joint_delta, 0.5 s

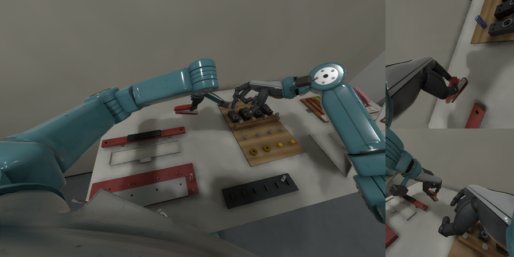R joints 69 23 -43 81 92 -74 12, 542 -21 166, -47 50 -73, 73 69 0, 22, tips 17 21 106, 17 72 108, 6 44 74. L joints 75 24 -64 107 28 -115 61, 543 153 118, -7 30 -95, -99 -16 2, 5, tips 16 -32 124, 16 -59 125, 7 -45 63. Torso joints 224. Base. Camera 173 24 489, 56 20 -80, 33 -94 0

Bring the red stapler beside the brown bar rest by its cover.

R499500500499500500499499t500500500i500500500m500500499 L477470400430458509632495t502483494i503517493m500500500
